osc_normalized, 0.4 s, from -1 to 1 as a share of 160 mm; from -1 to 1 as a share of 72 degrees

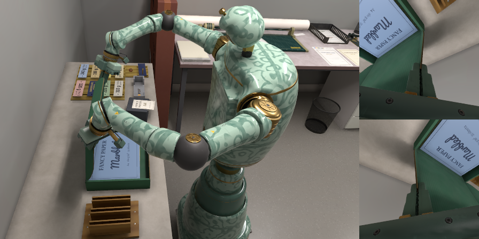R 599 -199 1096, 34 27 -90, -74 67 -8, 2. L 598 181 1097, 33 -26 -91, 75 66 8, 2. Base. Camera 436 915 1823, -14 -76 -63, -99 11 9

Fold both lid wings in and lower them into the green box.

[-0.094, 0.046, -0.018, 0.025, -0.035, -0.222, 0.99, -0.095, -0.041, -0.024, -0.031, -0.034, 0.215, 1.00, 0.000, 0.000, 0.000]
